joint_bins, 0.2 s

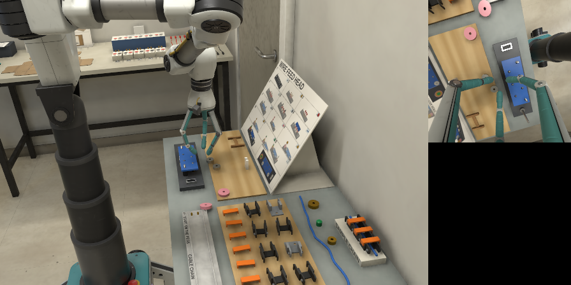R joints 93 19 -129 123 73 -57 -26, 375 3 79, -5 0 -100, -69 72 4, 34, tips 0 -23 200, 20 12 200, -20 12 199. Torso joints 487. Camera 279 -1098 715, 11 87 -49, 99 -15 -5

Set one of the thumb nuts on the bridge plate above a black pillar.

123 132 132 123 126 124 116 51 128 128 128 128 128 128 128 128 128 127
